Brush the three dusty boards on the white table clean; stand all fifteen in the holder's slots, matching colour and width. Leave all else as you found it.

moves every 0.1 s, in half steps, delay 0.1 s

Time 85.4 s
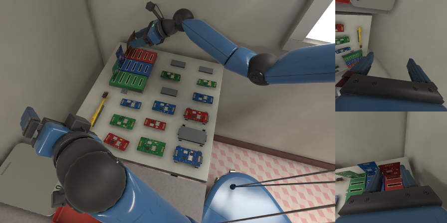C557 R473640422421558520525500597049e578607356 L445597301440548564432427492094e531625239

R502512499
R502524499
R502530499
R502528499
R502520499
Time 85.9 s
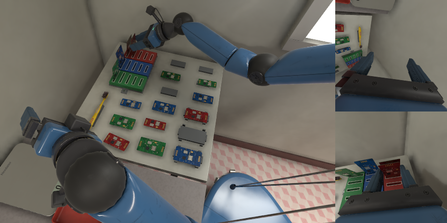C557 R473644422421557520525500597049e579608356 L445597301440548564432427492094e531625239

R500510500500500500510
R500504500500500500509
hold
hold
hold
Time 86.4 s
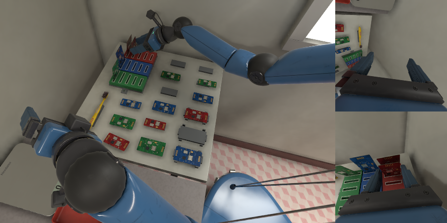C557 R473647422421557520525500597059e578607356 L445597301440548564432427492094e531625239

hold
hold
hold
R518486495
R536474487502498499500
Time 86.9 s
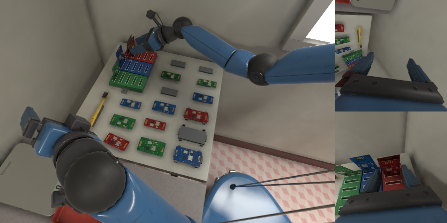C557 R473647422421557520525500597058e578608356 L445597301440548564432427492094e531625239

R544474473510492497500
R542482456523482492500
R541494429540468485500
R542502408552458478505
R546506394560450476500
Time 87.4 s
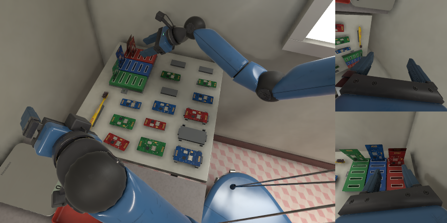C557 R485643412422559520511482598058e589619347 L445597301440548564432427492094e531625239

R547506387563444474500
R549506386563442474500
R549506386563442474500
R550508385561442473500
R550506385561440473500
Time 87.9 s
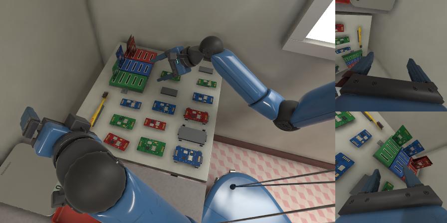C557 R498644382427566519458435563063e603630328 L445597301440548564432427492094e531625239

R549506386559436474500
R549506386557436475500
R549506386557436475500
R549508386556434473500
R550508385554432474500
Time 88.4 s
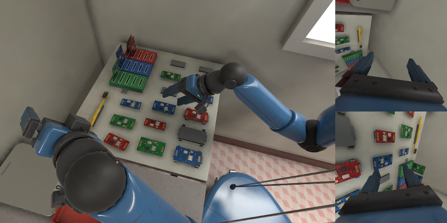C557 R513645351434573518425434489063e620634314 L445597301440548564432427492094e531625239

R550508385553432475500
R549506386551432476500
R549506386548430475500
R544510393545434477500
R537512406539440480500
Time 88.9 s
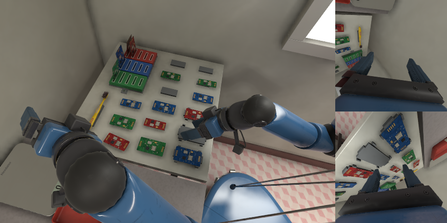C557 R527647321441579516445474421063e634634312 L445597301440548564432427492094e531625239

R522518433529456486500
R508522461517474490500
R501516481506486494500
R499508494
hold
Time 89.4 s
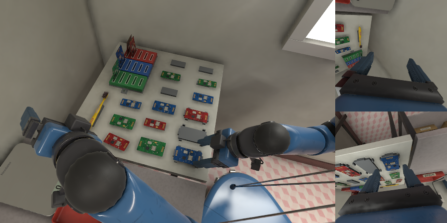C557 R532651305445582515475500403063e636634315 L445597301440548564432427492094e531625239

R499502498500500500500
R499500498
hold
R498502501
R492514502
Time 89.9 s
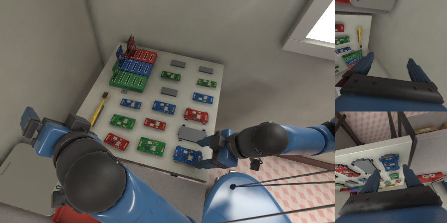C557 R532652305445582514475500403063e636634315 L445597301440548564432427492094e531625239

R486526503
R484534504
R484532504
R489520504
R497508502
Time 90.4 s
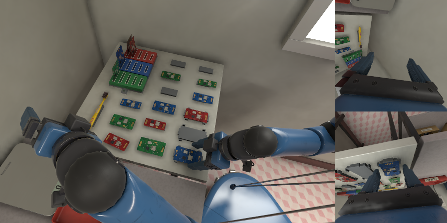C557 R529658306445582514475500403063e636634314 L445597301440548564432427492094e531625239

R500502500
hold
R500498500500500500480
hold
hold
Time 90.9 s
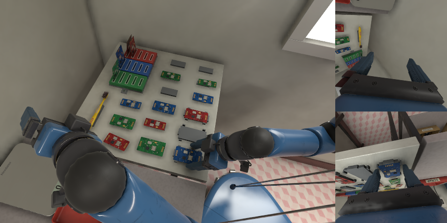C557 R528660306445582514475500403063e635634314 L445597301440548564432427492094e531625239

hold
hold
hold
R500500500500500500492
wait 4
R499502498
hold
hold
hold
R498484501
R497468504498504501500
